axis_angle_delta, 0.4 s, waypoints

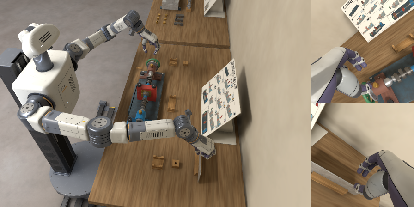R 820 -211 166, 0 0 -100, 100 0 0, 22, tips 15 28 124, 23 66 125, 6 65 125, -10 40 66, -21 39 60. L 490 384 263, 0 0 -100, -100 0 0, 38, tips 15 -20 125, 24 -73 125, 6 -73 125, -10 -40 66, -21 -39 59. Base. Camera 692 -831 1145, -10 67 -74, 99 14 0

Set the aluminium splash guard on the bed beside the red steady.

right position: -0.1 0.0 -7.5; gripper: 2.3; thumb: 0.0 0.0 0.0; index: 0.0 0.0 0.0; middle: 0.0 0.0 0.0; little: 0.1 0.0 -0.1
left position: 0.0 0.0 0.0; thumb: 0.0 0.0 0.0; index: 0.0 0.0 0.0; middle: 0.0 -0.1 0.0; ring: 0.0 0.0 0.0; little: 0.0 -0.1 -0.1
base: 0.0 0.0 0.0
